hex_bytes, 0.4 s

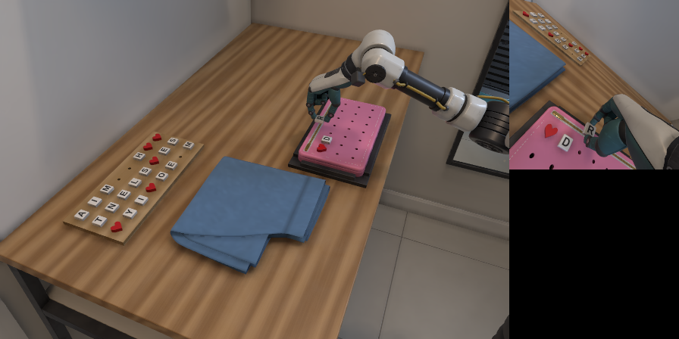R 171 609 925, -2 100 1, -93 -2 37, 10, tips 15 28 125, 15 62 126, 7 45 63, -10 43 56, -22 42 51. Base. Camera 710, 0 65 76, 100 0 0

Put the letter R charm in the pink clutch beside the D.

7F281981D800800800FFF8008008008008008008008008008008008008008008007178A0787
